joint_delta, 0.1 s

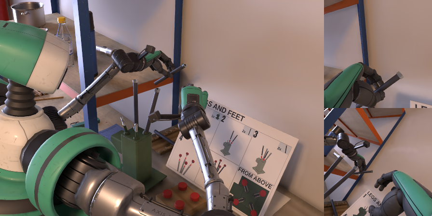R joints 61 77 -45 131 53 -21 37, 532 -123 345, 53 47 -70, 58 41 71, 44, tips 15 17 124, 24 76 125, 6 76 125, -10 40 67, -21 39 60. L joints 59 13 -26 97 4 -70 66, 715 94 335, 58 -41 -71, -80 -47 -38, 10, tips 15 -32 125, 24 -58 125, 6 -57 125, -10 -43 56, -22 -42 51. Torso joints 183. Base. Camera -284 -741 897, 66 58 -48, 66 -75 1

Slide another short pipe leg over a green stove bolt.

R500499500500499499501501t500500500i500500500m500500500r500501500l501500500 L479496499605445456594490t501490497i499504498m500505498r500500500l500500500 B500500500
